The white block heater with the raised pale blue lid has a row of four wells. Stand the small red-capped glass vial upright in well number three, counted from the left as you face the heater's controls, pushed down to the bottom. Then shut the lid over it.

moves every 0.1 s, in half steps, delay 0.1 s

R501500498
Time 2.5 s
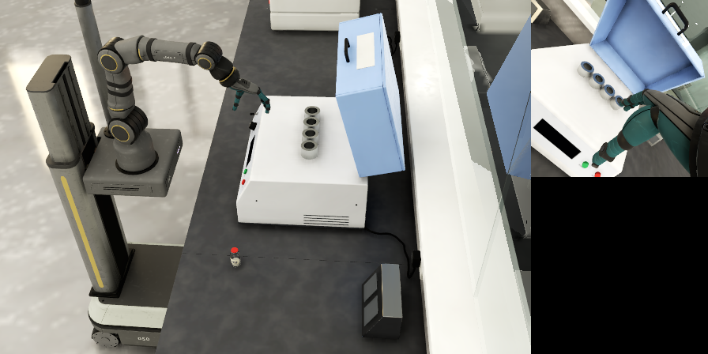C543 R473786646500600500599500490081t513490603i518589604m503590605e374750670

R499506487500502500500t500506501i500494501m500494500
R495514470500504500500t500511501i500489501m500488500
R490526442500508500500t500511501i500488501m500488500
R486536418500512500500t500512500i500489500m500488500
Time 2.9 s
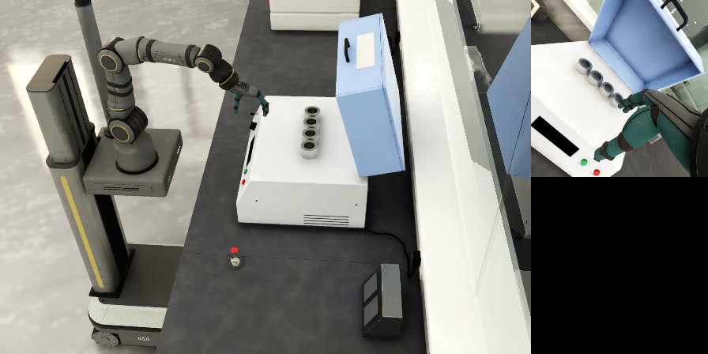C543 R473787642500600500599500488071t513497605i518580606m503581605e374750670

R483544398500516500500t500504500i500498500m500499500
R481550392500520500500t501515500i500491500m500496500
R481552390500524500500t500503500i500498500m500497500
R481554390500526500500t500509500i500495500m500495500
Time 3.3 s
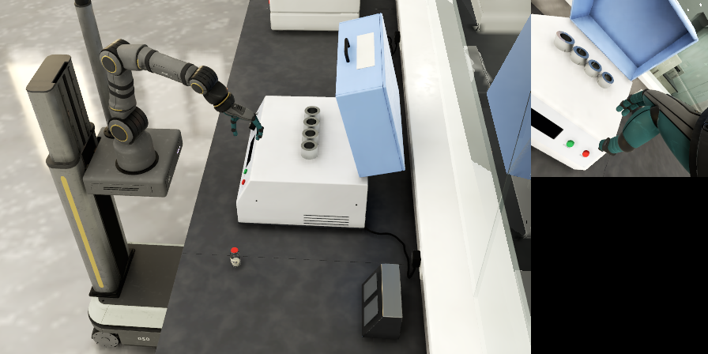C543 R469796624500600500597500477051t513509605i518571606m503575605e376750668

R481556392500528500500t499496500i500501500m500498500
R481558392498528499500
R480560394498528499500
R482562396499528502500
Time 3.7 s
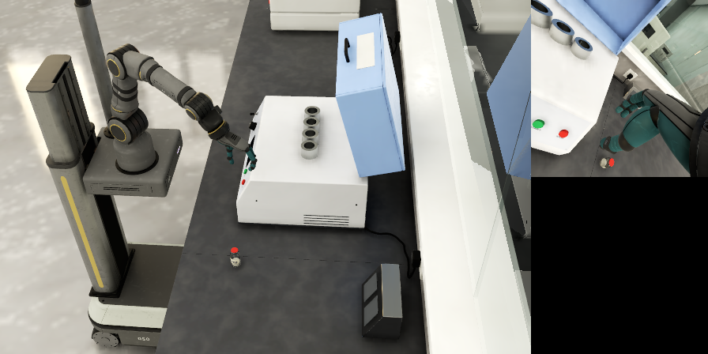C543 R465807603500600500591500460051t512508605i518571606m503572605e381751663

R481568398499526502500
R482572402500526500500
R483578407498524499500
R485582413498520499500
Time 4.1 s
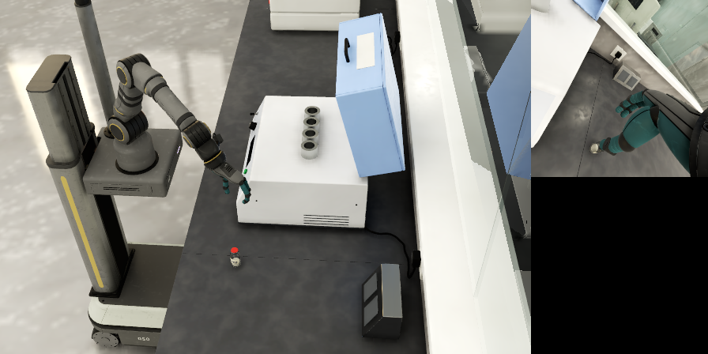C543 R462820584500600501583501444052t512507605i518571606m503572605e389755655

R487588422498516499500
R489594433500512500500
R492586452
R495570472
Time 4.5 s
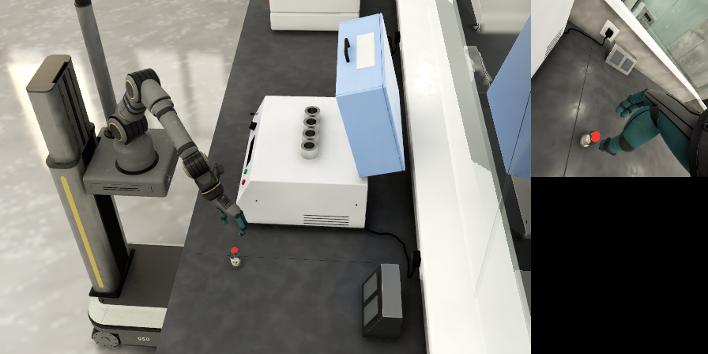C543 R459837569500600501577501436052t512507605i518571606m503572605e396761645

R497542487
R499518496498500499500
hold
hold
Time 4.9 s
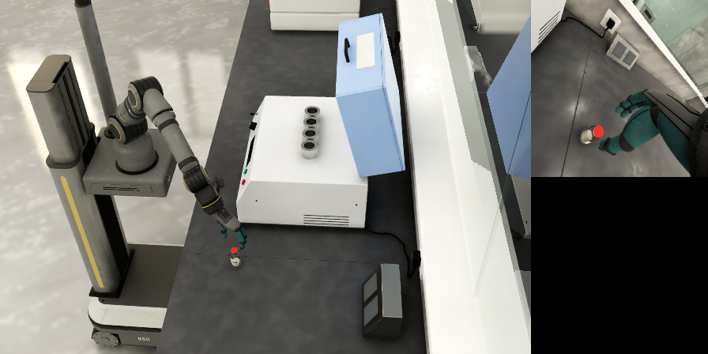C543 R458845567500600500577500436052t512507605i518571606m503572605e398765640

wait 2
R500502500t500499500i500501500m500499500
R499516502t500505500i500496500m500495500
R499532502t500509500i500496500
R499544502t500504500m500495500
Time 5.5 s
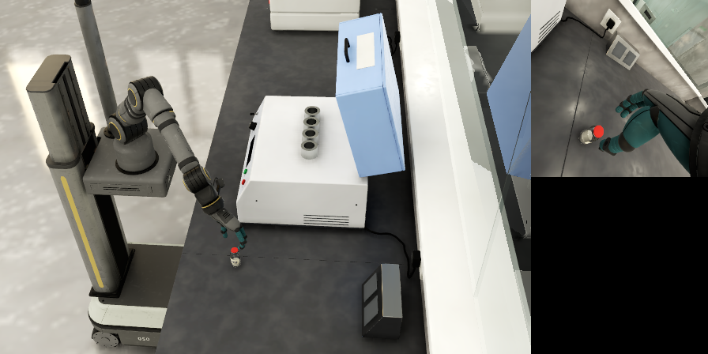C543 R458846567500600500577500436051t512507605i518571606m504570605e398765640

R499546502t500503500i500495500m500495500
R499542502i500498500m500498500
R499530502t501511498i500492499m500496499
R500518500t500500499i500498500m500499500
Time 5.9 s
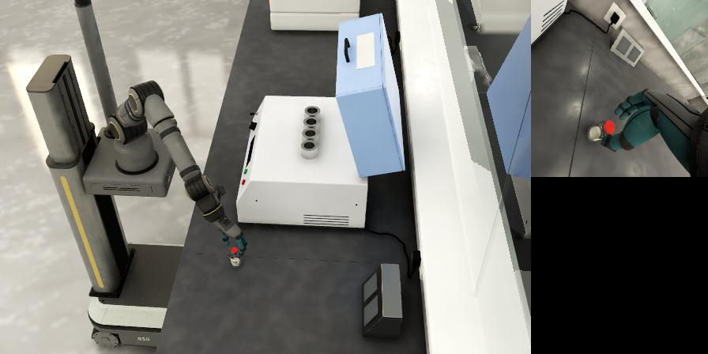C543 R458854567500600500577500436039t512513605i518565606m504564605e398767637

Rt501508499i500493499m500496500
Rt500497500i500501500m500500501
Ri500502500m500501500
hold
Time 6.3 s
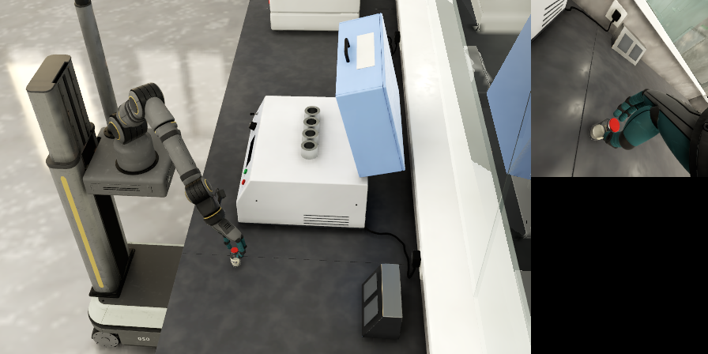C543 R458856567500600500577500436029t513519604i518560605m504562605e398768636

R500500500t500504500i500495500m500494499
R500504500t500504501i500495500m500495500
R502506501i500495500m500495500
Rt500504500i500495500m500495500
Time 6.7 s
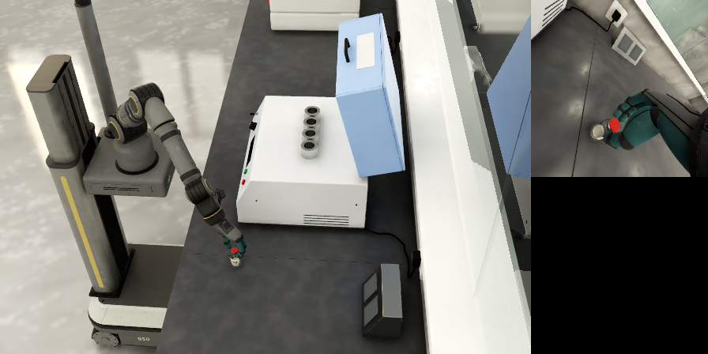C543 R458857567500600500577500436028t513519604i518559605m504559605e398768636

Rt500505500i500495500m500495500
R500500500t500505500i500495500m500495500
Rt500505500i500495500m500495500
Rt500503500i500498500m500495500
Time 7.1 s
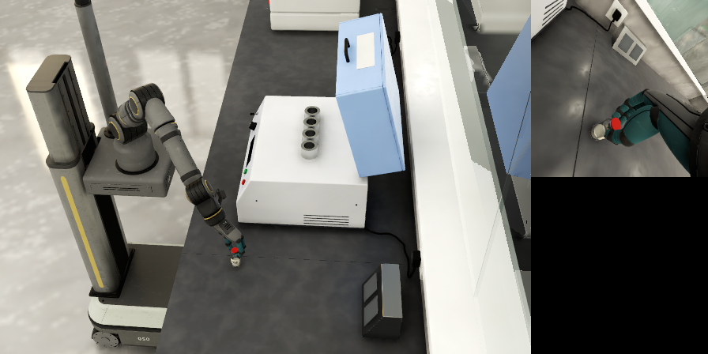C543 R458857567500600500577500436018t513523605i518554605m504554605e399768636

Rt500502499m500500499
Rt500508498i500496498m500499499
R500490500t501513496i500492497m500497498
R501470502t501515496i499491497
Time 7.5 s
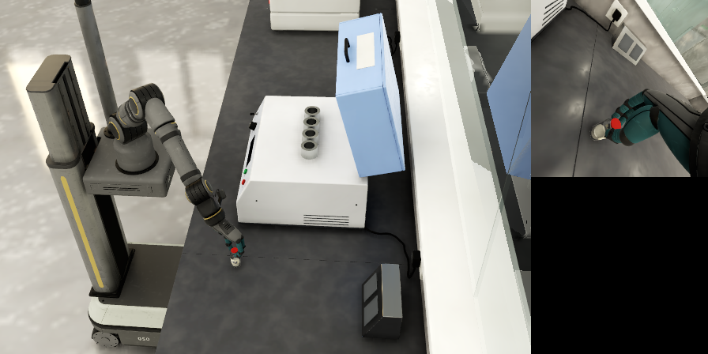C543 R458857567500600500577500436016t513524605i518552606m504552605e399768636

R506442508m500495498
R513416520501498498500i499491497
R521400530499494496500
R528394542497490495500
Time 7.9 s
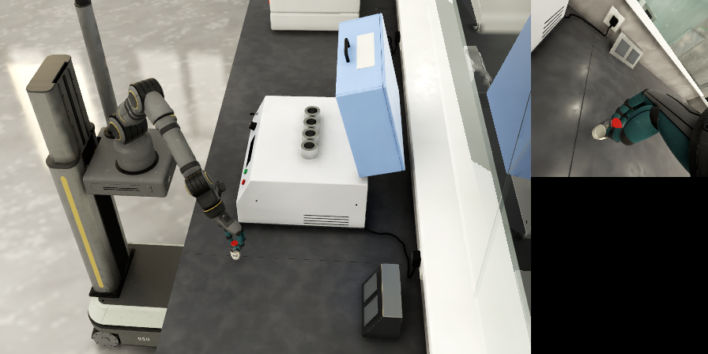C543 R459848569500600500577500436014t513526604i517552605m503552605e398765640

R533394548497486495500
R534394550498484493500
R534394550498484493500
R536396553498482491500
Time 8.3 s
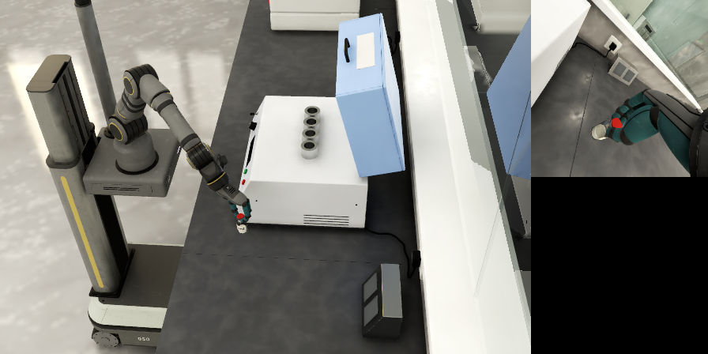C543 R465828577504600498582496443014t513526604i518552605m503552605e394759649

R537400555496480491500
R540406560496478491500
R546412568496478491500
R551422573496478491500
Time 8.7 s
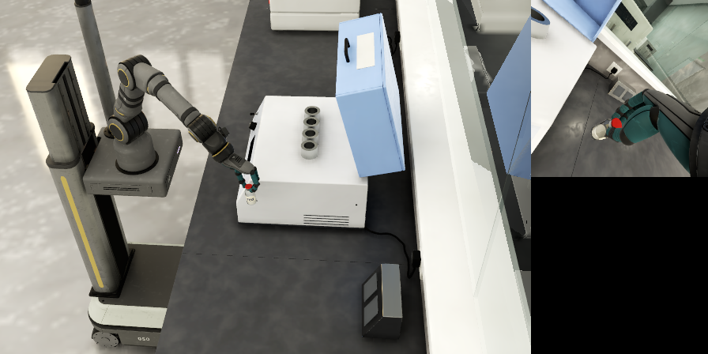C543 R472808588510599497588489454014t513526604i518552605m503552605e390755655

R557434581496478491500
R560446586497478489500
R563460593497478489500
R566474596496478491500
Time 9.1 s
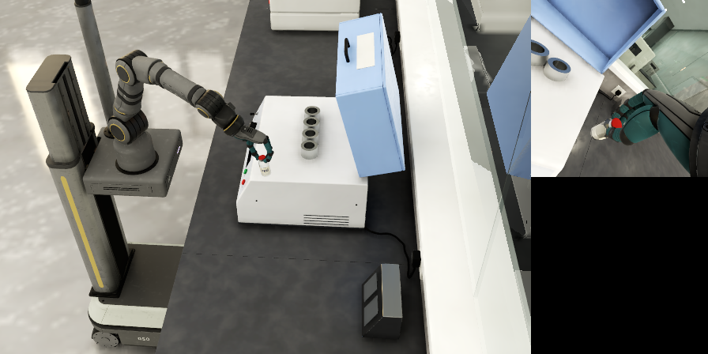C543 R483795603517598496593483467014t513526604i518552605m503552605e388754659

R567488598496480491500
R569502599498482491500
R567508598498482493500
R568514596498484493500
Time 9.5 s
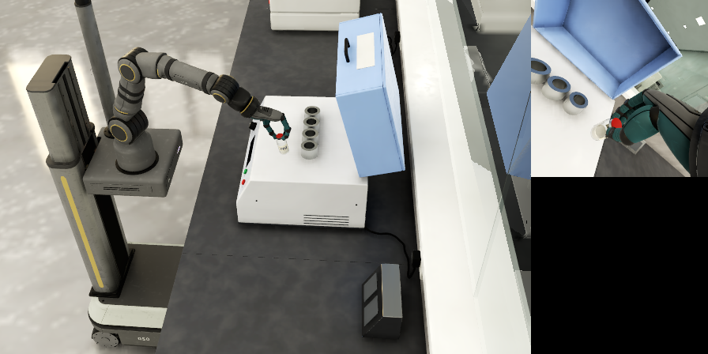C543 R496792622523597496595476481014t513526604i518552605m503552605e390754661

R568516596498488493500
R565516593499492496500
R555514581
R544508561
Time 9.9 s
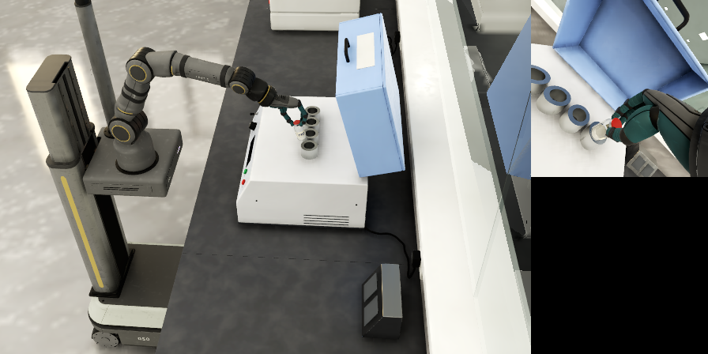C543 R509795640527596497596473489014t513526604i518552605m503552605e396756664

R527504538
R512502518
hold
R501500498
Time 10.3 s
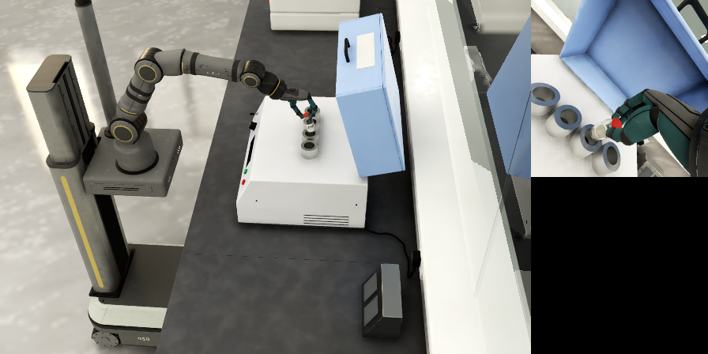C543 R515796649527596497596473490014t513526604i518552605m503552605e400758666

hold
R501502498
R499506498
R499512498
R499512498
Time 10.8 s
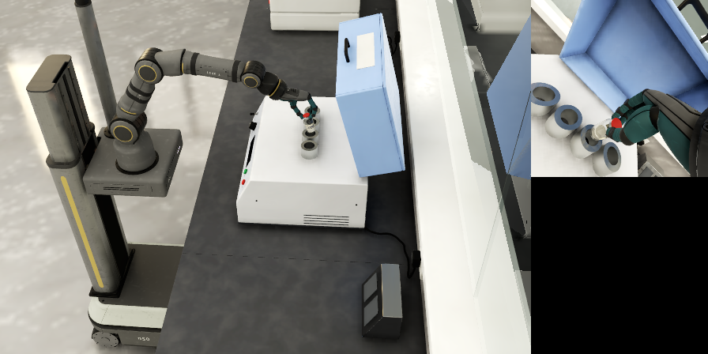C543 R515797649527596497596473490014t513526604i518552605m503552605e400758666

R498510499
R496506499
R494502500
R492500500
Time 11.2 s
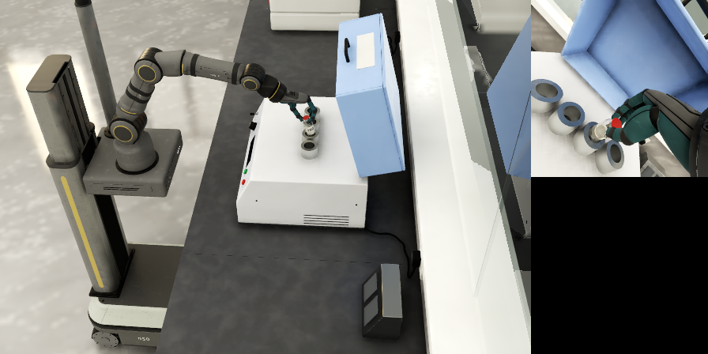C543 R515799649527596497596473490014t513526604i518552605m503552605e400758666

hold
R496502499
R501504498501500504500
R507504498501500513500
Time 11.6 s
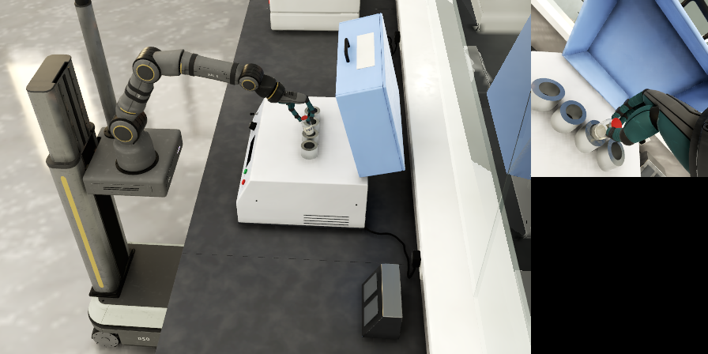C543 R514799649527596497596473490014t513526604i518552605m503552605e399757666

R515504498503500521500
R519506497504500526500
R521508497503500528500
R521512497504500526500
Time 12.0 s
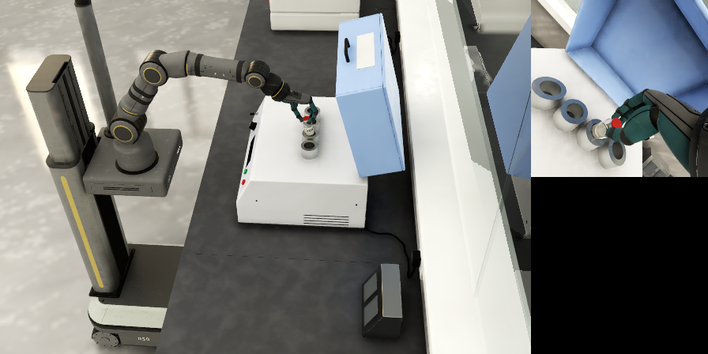C543 R515799649516599499598484489014t513526604i518551605m503552605e405761665

R519516497502500523500
R511524497502500515500
R505530497
R502536499
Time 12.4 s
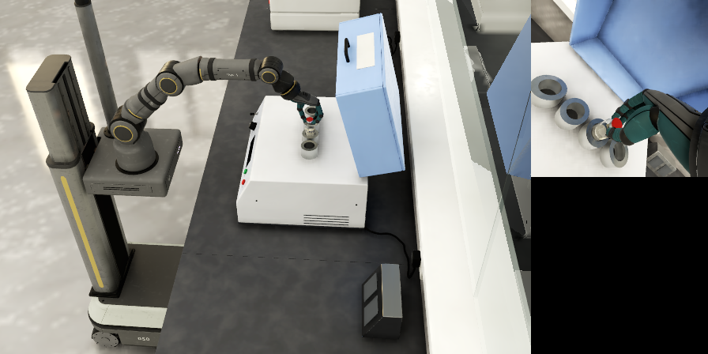C543 R518801649502600500599498489013t513526604i518551605m503552605e415769664

R502538499
R502536499
R501532498
R501528498
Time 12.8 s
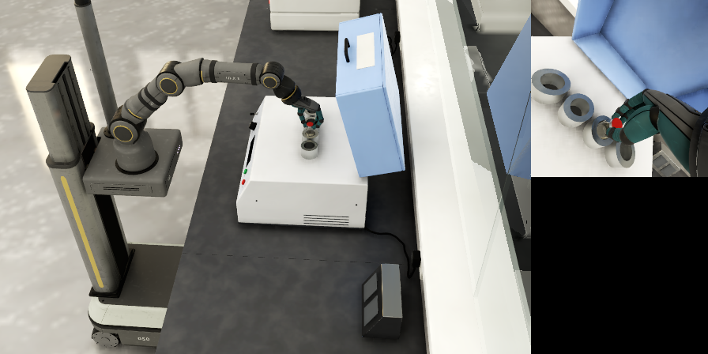C543 R518806649502600500599498489013t513526604i518551605m503552605e415768664

R501524498
hold
hold
hold
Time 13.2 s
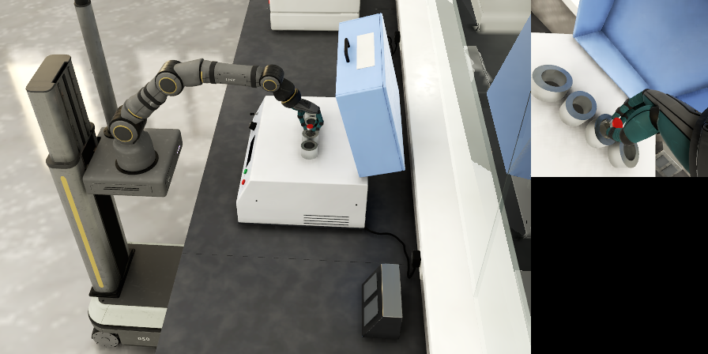C543 R518808649502600500599498489013t513526604i518551605m503552604e414768664

R501510498t500507498i500496499m500498499
R501502498500500500500t499500500i500500501m500499500
R501500498t500499500i500501500m500501500
R501496498t500498500i500501500m500502500
R501480498t500498500i500502499m500502500
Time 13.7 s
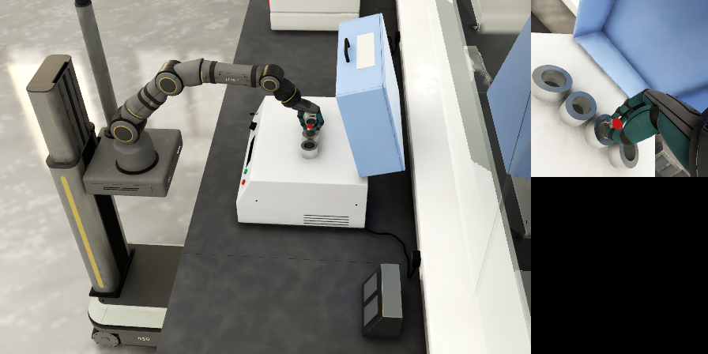C543 R518808649502600500599498489016t513524605i518553605m503553605e414768664

R499456498501500496500t500498500i500503500m500503500
R496426499502498486500t500495500i500506500m500505500
R493406502501496473500
R490402506501494463500t500497500m500503501
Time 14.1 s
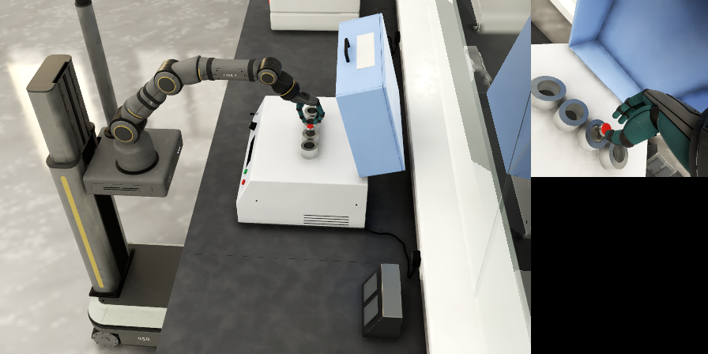C543 R518798649508600501599493490024t513520605i518557605m503557605e413767664

R490408508500492459500
R488418507500494459500
R489426510500494459500
R489432510500494459500
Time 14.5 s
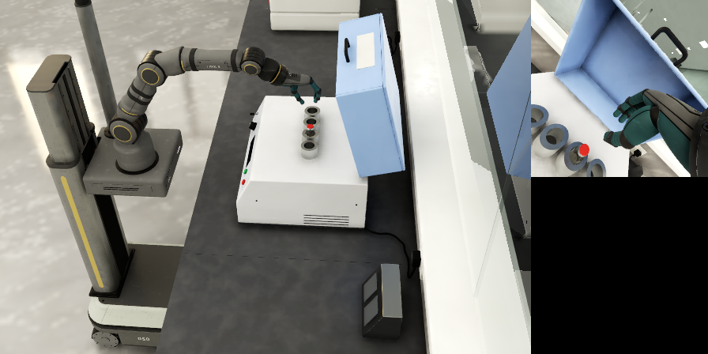C543 R517781650533594502594467494028t512519605i518559605m503559605e402759664

R492434508500494459500
R494436509501492457500
R496436507501492457500
R498438506500494459500
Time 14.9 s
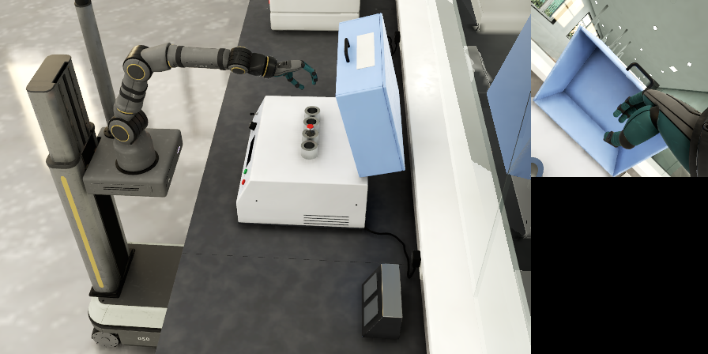C543 R516768653558581504581442498028t512519605i518559605m503559606e392754664

R503438505502494459500
R508440502502494459500
R513438499500494459500
R521438497500494459500
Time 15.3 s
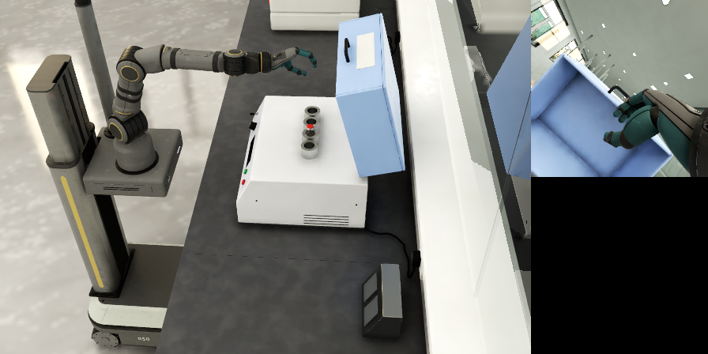C543 R517756654577563507563422501028t512519605i518559605m503559606e388753662

R530438495501494457500
R544438491501494455500
R557442488501494457500
R573454490500494459500
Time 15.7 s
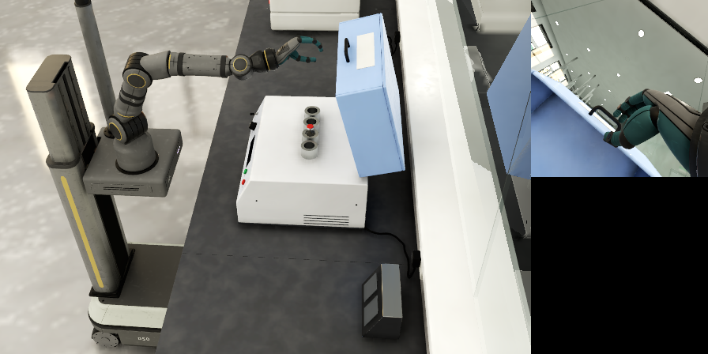C543 R524743653591540511540408502028t512519605i518559605m503559606e393756657

R583470497499494465500
R580488504500496477500
R564502506
R550508507499500496500
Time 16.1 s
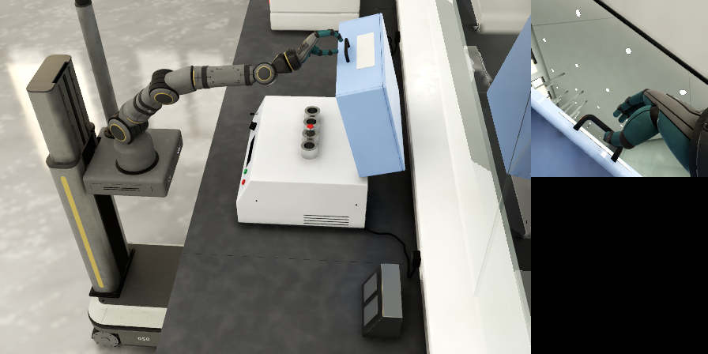C543 R539738652597522514522402503028t512519605i518559605m503559606e410768652

R540508506
R526506505
hold
hold
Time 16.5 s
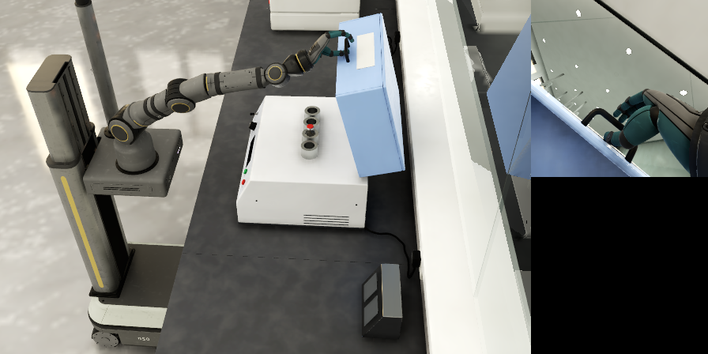C543 R545739654597521514521402503028t512519605i518559605m503559606e421778654

hold
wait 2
R499496498
hold
hold
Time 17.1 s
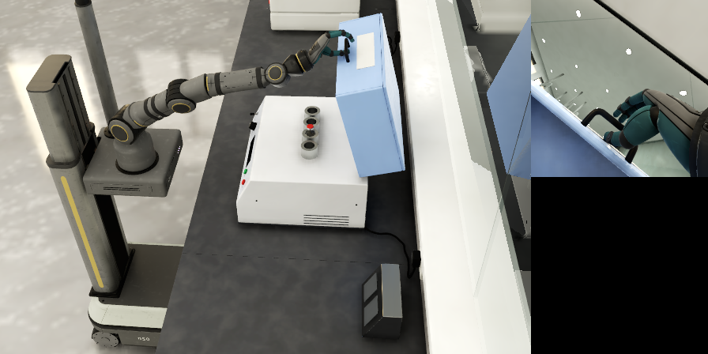C543 R545739653597521514520402503028t512519605i518559605m503559606e421778654

hold
R504502501502500501500t500504500i500498500m500497500
R505504503t500506500i500495500m500494500
Rt500506500
R502502501t500505500i500495500m500494500
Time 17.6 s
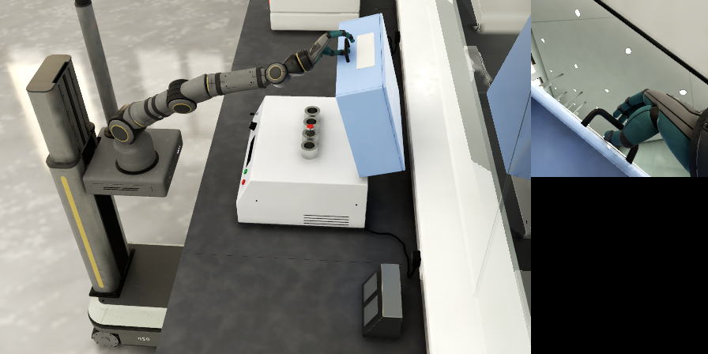C543 R546739654597521514521402503023t513521605i518557605m503557606e422779655

Rt500505500i500495500m500494500
Rt500505500i500495500m500494500
Rt500505500i500495500m500494500
Rt500505500i500495500m500494500
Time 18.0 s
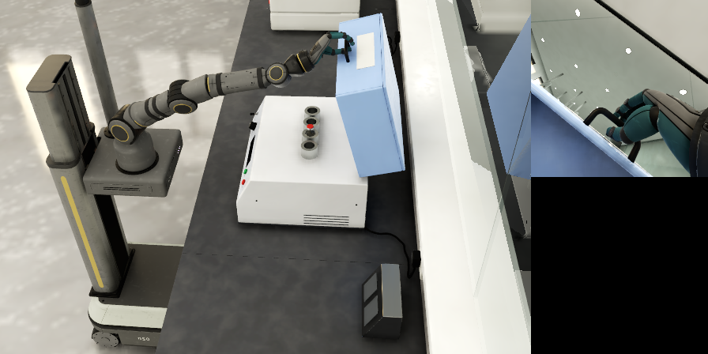C543 R546740654597521514521402503010t513527605i518551605m503549606e422779655

Rt500505500i500495500m500494500
Rt500505500i500494500
R494500498t500505500m501498499
R488500499t501508497i499496498m501498498
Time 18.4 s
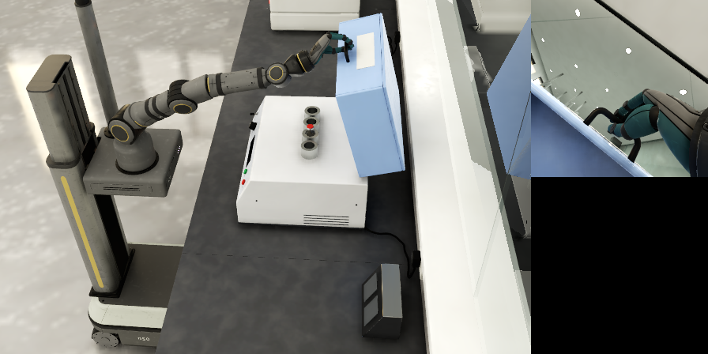C543 R546740654597521514521402503000t513532605i518546606m503543606e422779655

R475502502499498502500t502517492i499490494m501495496
R458504503t503525486i498482490m500492495
R433510505499496504500t503524486i499482490
R411518508498494506500t503523487i498483491
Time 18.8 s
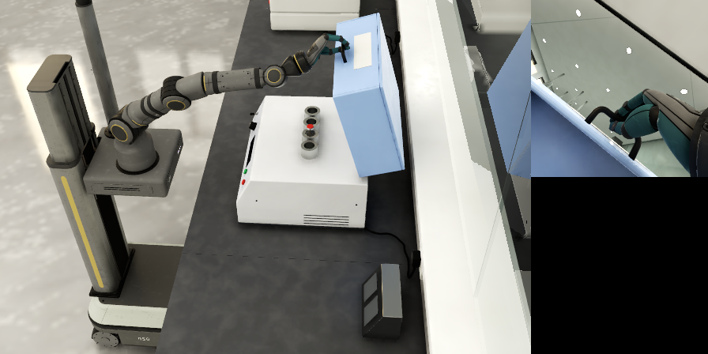C543 R543741654596522515522402503000t513537603i518544604m503539603e416773653

R392528509498494508500t503522488m501496498
R384538509498492508500
R383548511497492510500
R388556510497492510500
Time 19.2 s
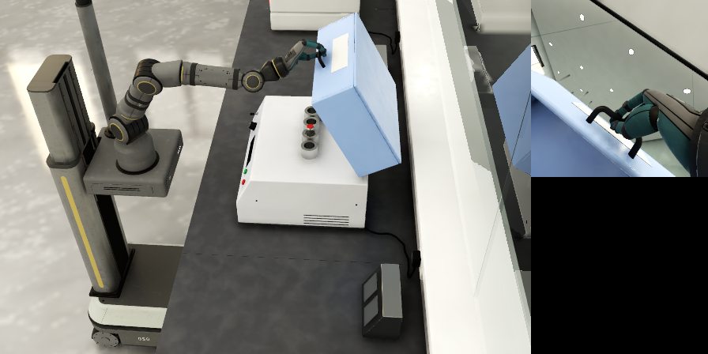C543 R525747656595526518525403505000t513538603i518543604m503536602e397758655

R392564509497492510500
R397570508497492510500
R403578508497490510500
R409584507497490510500
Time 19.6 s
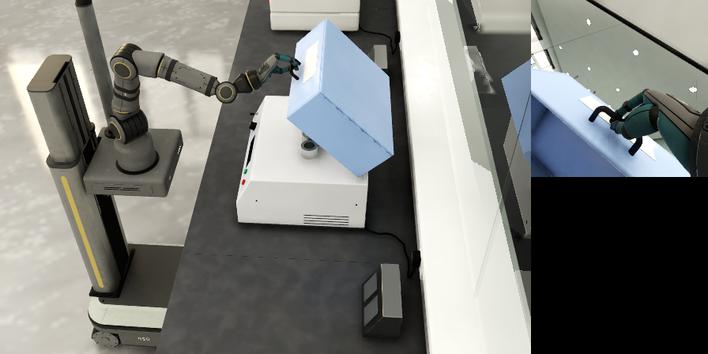C543 R505760658592531522530405507000t513538603i518543604m503536602e382751665

R416590507497490510500i498483491
R422594506497492510500
R431600505497492510500
R437606504497492510500
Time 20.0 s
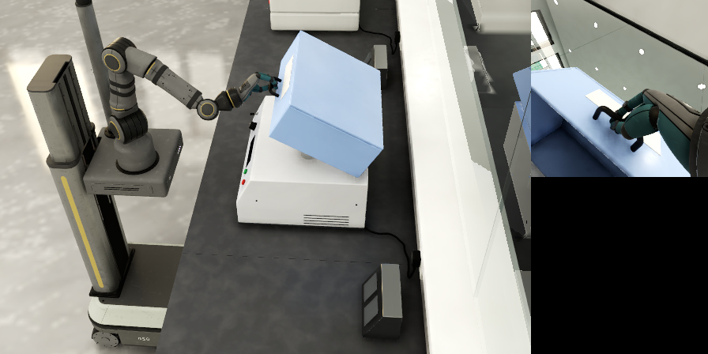C543 R490778660589537526535407510000t512538603i518543604m503536602e376750671

R444610502496490509500
R452610502496490509500
R463600501496492509500
R473588501498494508500
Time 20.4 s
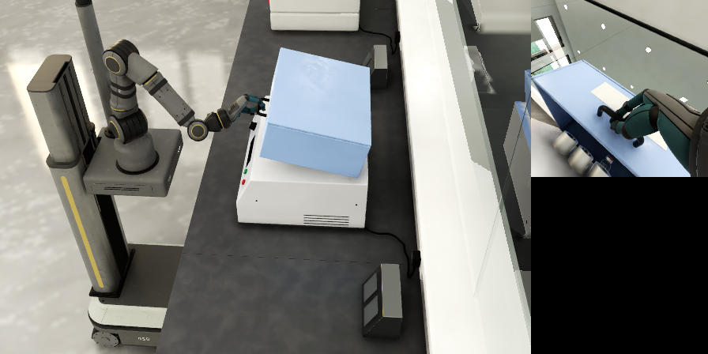C543 R480798661586542530539409514000t512538603i518543604m503536602e378751666

R480568499498494506500t504521489
R485552500498496506500
R488540499497496505500
R490532499
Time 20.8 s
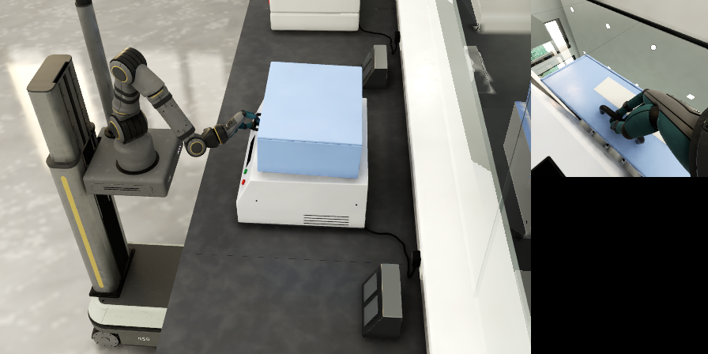C543 R477813661583545533542411516000t512538603i518544604m503536602e384753658

hold
R494508500i498481490m501496498
Rt503519490i498479489
Rt503518490
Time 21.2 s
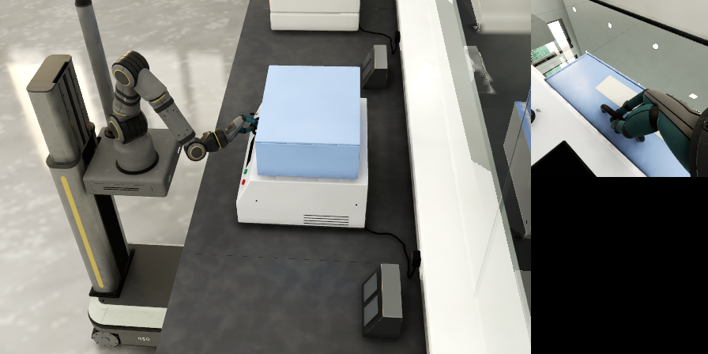C543 R476816661582546533543411517000t513540602i518546605m503536602e386754656

Ri498480490
R496502501t501509496i499489496m500498499
R496494499t500501500i500499500m499500500
R496490499t500499500i500501500m500501500
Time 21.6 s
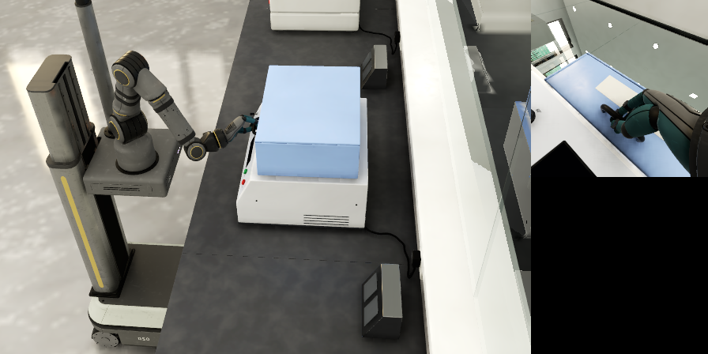C543 R476816661582546533543411517000t513539602i518546605m504536602e386754656

R494492498t500499499i500501499m500502500
R494494498t500500499i500502499m500503500
R495494497t500500499i500502500m500504501
R487490493500496500500t499491500i500508500m499514503
